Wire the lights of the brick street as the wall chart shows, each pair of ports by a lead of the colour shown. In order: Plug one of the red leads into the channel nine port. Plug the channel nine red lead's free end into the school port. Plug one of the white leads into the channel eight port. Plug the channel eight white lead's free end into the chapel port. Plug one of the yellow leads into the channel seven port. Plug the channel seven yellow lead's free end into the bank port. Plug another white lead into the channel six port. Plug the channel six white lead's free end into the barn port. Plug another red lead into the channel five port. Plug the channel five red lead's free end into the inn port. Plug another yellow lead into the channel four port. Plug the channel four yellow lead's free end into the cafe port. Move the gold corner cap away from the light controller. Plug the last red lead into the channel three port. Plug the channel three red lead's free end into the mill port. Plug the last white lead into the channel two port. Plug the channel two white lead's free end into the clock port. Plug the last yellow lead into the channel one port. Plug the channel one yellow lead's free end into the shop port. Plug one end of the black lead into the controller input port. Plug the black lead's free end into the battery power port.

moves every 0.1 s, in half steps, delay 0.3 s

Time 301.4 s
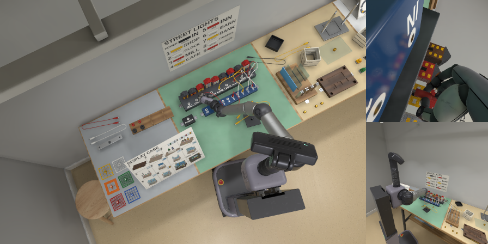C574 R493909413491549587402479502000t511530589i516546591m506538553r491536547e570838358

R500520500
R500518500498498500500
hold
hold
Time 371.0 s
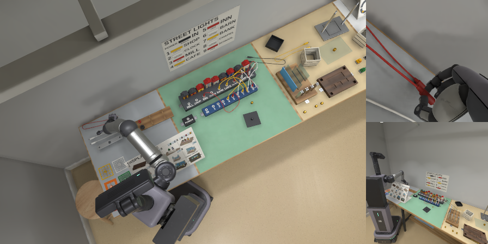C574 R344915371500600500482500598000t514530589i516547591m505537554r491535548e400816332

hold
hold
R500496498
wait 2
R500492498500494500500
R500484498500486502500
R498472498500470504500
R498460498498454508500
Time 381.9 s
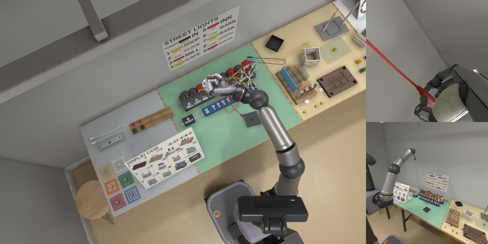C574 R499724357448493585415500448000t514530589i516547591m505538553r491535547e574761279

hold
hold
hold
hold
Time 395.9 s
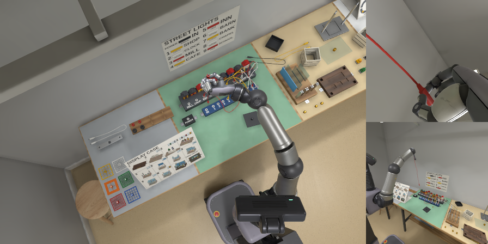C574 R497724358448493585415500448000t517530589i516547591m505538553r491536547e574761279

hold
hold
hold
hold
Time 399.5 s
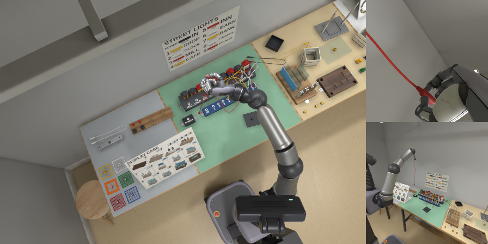C574 R497724358448493585415500448000t513530589i516547591m505538553r491536547e574761279

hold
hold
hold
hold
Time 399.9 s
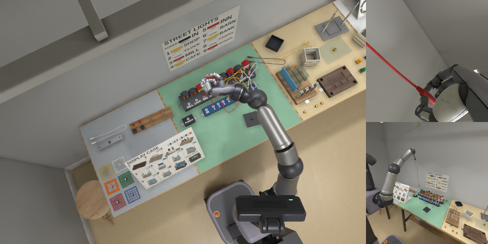C574 R497724358448493585415500448000t513530589i516547591m505538553r491536547e574761279

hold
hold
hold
Rt505518490
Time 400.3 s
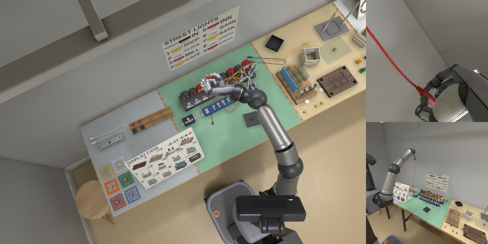C574 R498724358448493585415500448000t513530589i516547591m505538553r491536547e574761279

hold
hold
hold
hold
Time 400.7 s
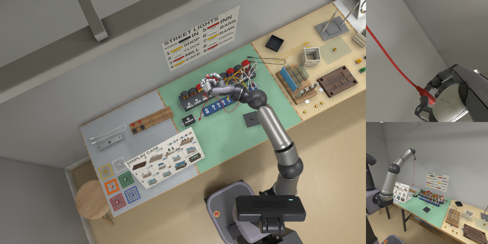C574 R497724358448493585415500448000t514530589i516547591m505538553r491536547e574761279

hold
hold
hold
hold
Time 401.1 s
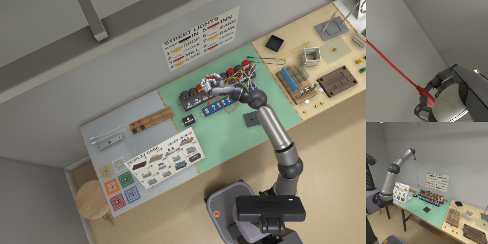C574 R497724358448493585415500448000t514530589i516547591m505538553r491536547e574761279

hold
hold
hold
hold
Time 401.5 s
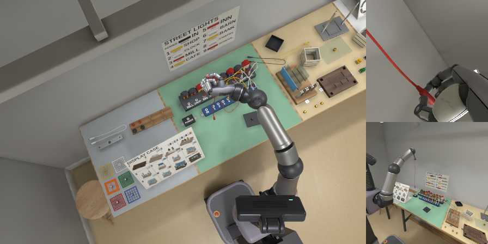C574 R498724358448493585415500448000t514530589i516547591m505538553r491536547e574761279

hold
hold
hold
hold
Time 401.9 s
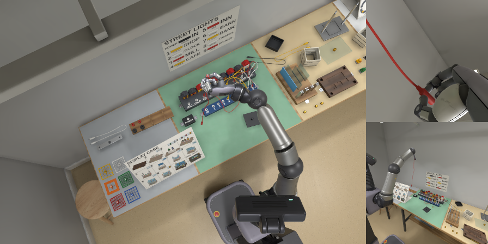C574 R497724358448493585415500448000t514530589i516547591m505538553r491536547e574761279

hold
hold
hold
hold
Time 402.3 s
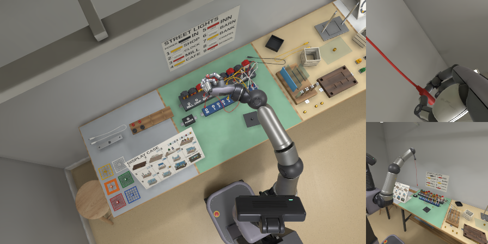C574 R497724358448493585415500448000t514530589i516547591m505538553r491536547e574761279

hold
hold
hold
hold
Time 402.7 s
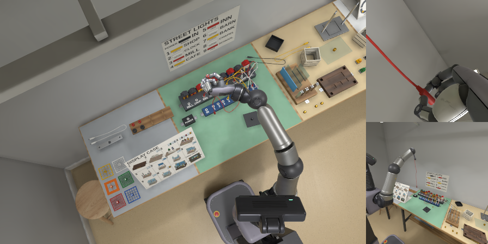C574 R497724358448493585415500448000t514530589i516547591m505538553r491536547e574761279

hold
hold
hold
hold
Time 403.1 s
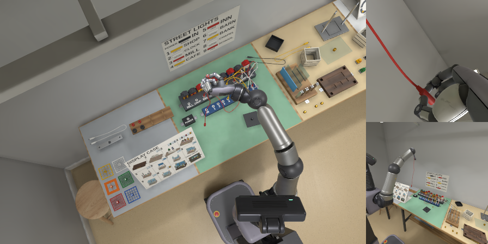C574 R497724358448493585415500448000t514530589i516547591m505538553r491536547e574761279

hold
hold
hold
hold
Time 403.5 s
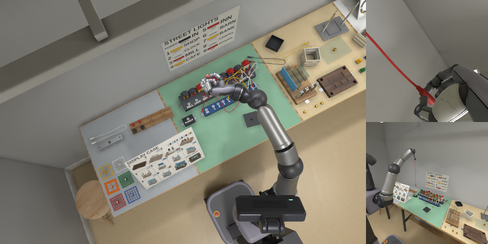C574 R497724358448493585415500448000t514530589i516547591m505538553r491536547e574761279

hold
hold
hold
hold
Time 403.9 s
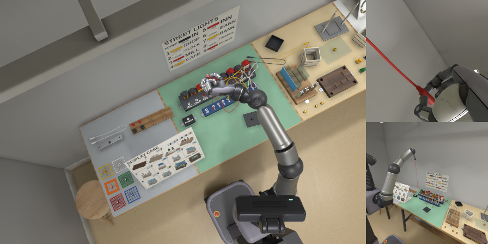C574 R498724358448493585415500448000t514530589i516547591m505538553r491536547e574761279

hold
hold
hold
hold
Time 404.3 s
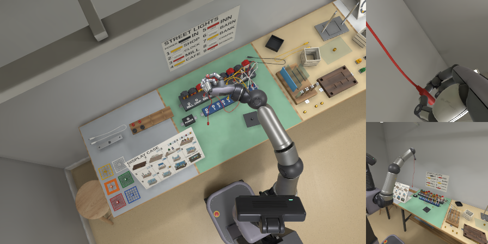C574 R498724358448493585415500448000t514530589i516547591m505538553r491536547e574761279

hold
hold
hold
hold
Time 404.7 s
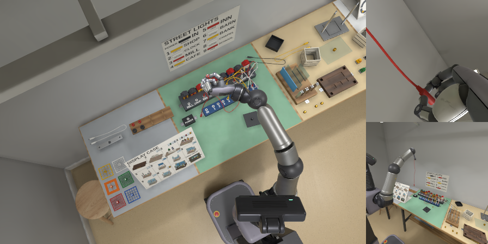C574 R497724358448493585415500448000t514530589i516547591m505538553r491536547e574761279

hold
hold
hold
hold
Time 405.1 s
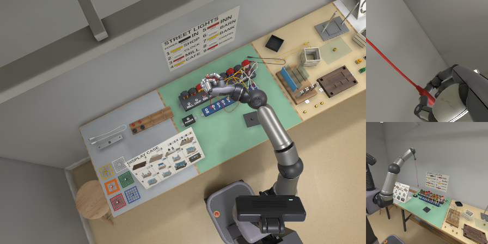C574 R497724358448493585415500448000t514530589i516547591m505538553r491536547e574761279

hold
Rt503519488
hold
hold
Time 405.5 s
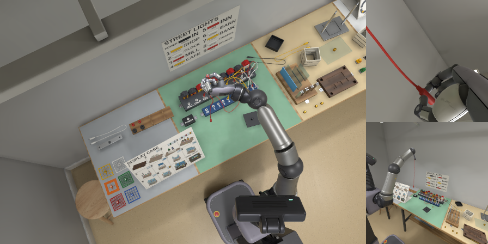C574 R497724358448493585415500448000t514530589i516547591m505538553r491536547e574761279

hold
hold
hold
hold
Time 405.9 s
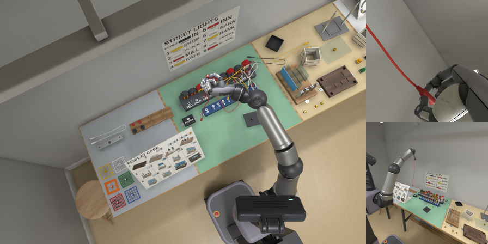C574 R497724358448493585415500448000t514530589i516547591m505538553r491536547e574761279

hold
hold
hold
hold
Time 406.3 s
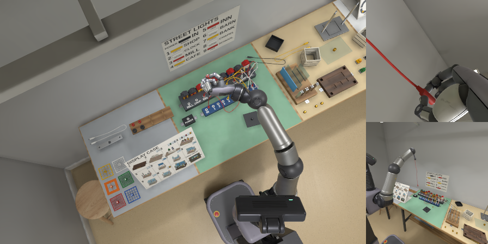C574 R498724358448493585415500448000t514530589i516547591m505538553r491536547e574761279

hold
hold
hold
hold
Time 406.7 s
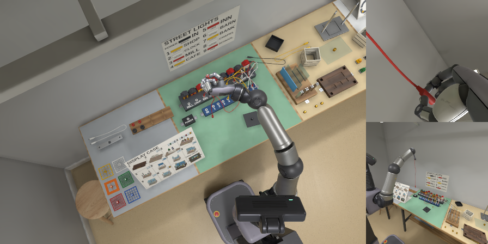C574 R498724358448493585415500448000t514530589i516547591m505538553r491536547e574761279

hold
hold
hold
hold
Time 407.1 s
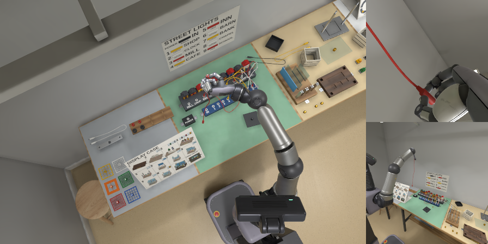C574 R497724358448493585415500448000t514530589i516547591m505538553r491536547e574761279

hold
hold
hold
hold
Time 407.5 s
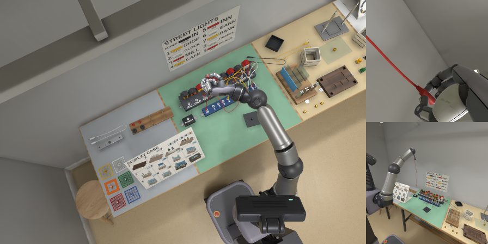C574 R497724358448493585415500448000t514530589i516547591m505538553r491536547e574761279

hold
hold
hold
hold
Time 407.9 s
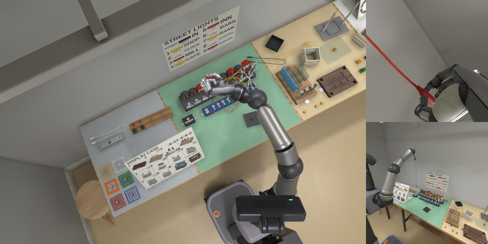C574 R497724358448493585415500448000t514530589i516547591m505538553r491536547e574761279

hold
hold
Rt505518489
hold
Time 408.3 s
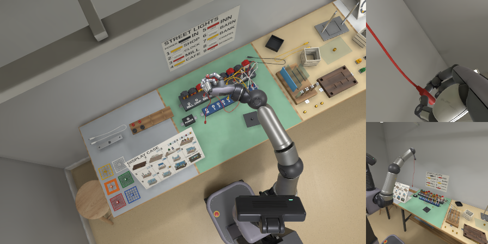C574 R497724358448493585415500448000t514530589i516547591m505538553r491536547e574761279

hold
hold
hold
hold
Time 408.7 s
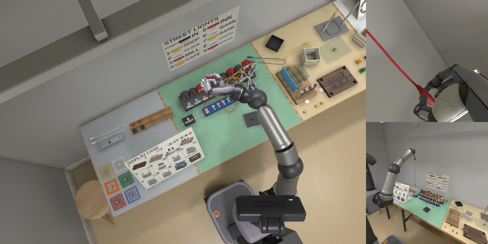C574 R497724358448493585415500448000t515530589i516547591m505538553r491536547e574761279

hold
hold
hold
hold
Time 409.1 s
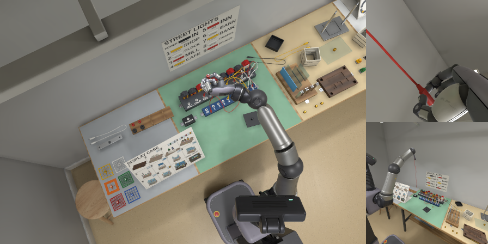C574 R498724358448493585415500448000t516530589i516547591m505538553r491536547e574761279

hold
hold
hold
hold
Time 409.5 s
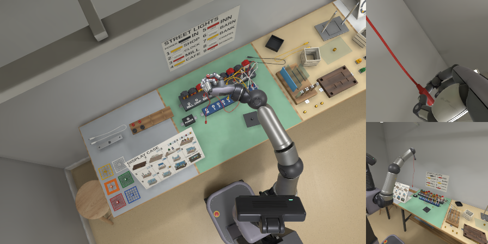C574 R497724358448493585415500448000t516530589i516547591m505538553r491536547e574761279

hold
hold
hold
hold
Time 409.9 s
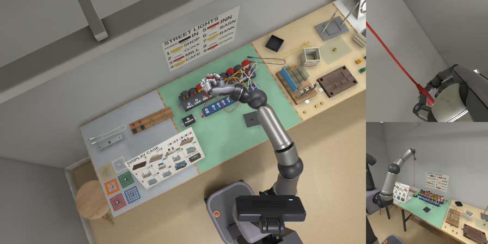C574 R497724358448493585415500448000t516530589i516547591m505538553r491536547e574761279

hold
hold
Rt501518489
hold
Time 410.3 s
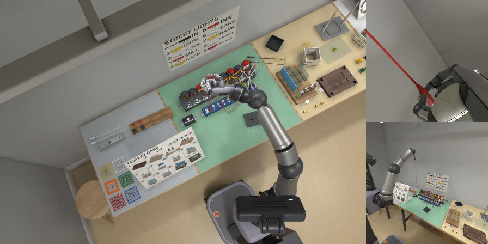C574 R497724358448493585415500448000t516530589i516547591m505538553r491536547e574761279

hold
hold
hold
hold
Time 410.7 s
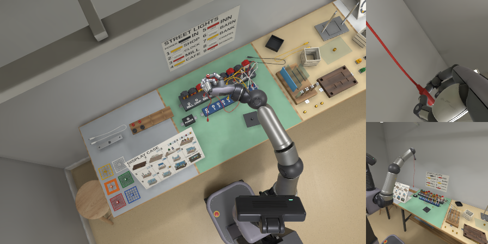C574 R497724358448493585415500448000t515530589i516547591m505538553r491536547e574761279

hold
hold
hold
hold
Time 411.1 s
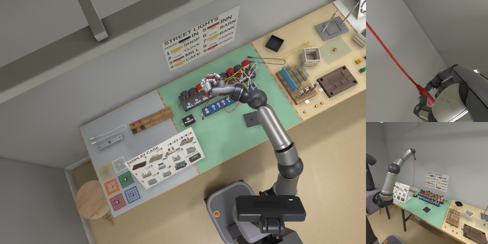C574 R497724358448493585415500448000t515530589i516547591m505538553r491536547e574761279

hold
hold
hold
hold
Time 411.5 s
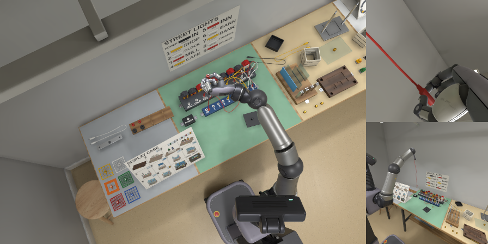C574 R497724358448493585415500448000t515530589i516547591m505538553r491536547e574761279

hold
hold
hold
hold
